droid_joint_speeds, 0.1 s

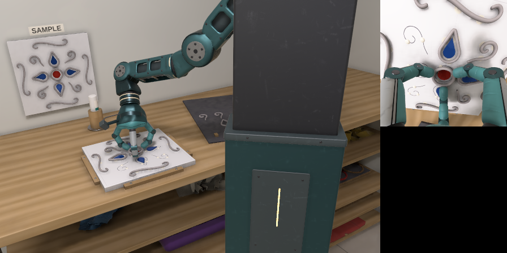R joints -80 34 43 34 -99 58, 94 435 24, 0 0 -100, 93 37 0, 41, tips 0 -29 137, 25 14 137, -25 14 137. Torso joints 794. Base. Camera -808 30 538, 89 22 -41, 22 -97 -4

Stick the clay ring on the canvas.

[0.01, 0.10, -0.30, -0.02, 0.17, -0.12, 0.82, 0.000, 0.000, 0.000, 0.000, 0.000, 0.000, 0.000, 0.000, 0.000, 0.000, 0.000, 0.000, 0.00]
